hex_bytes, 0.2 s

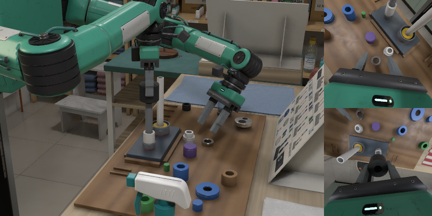R -32 405 1105, 0 100 0, 7 0 -100, 51. L 138 542 1170, -52 81 -26, -45 0 89, 58. Base. Camera 619, 0 39 92, 100 -1 0

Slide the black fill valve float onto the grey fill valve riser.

7FF8048058008008009F278A7F788A8007FA815791800800800
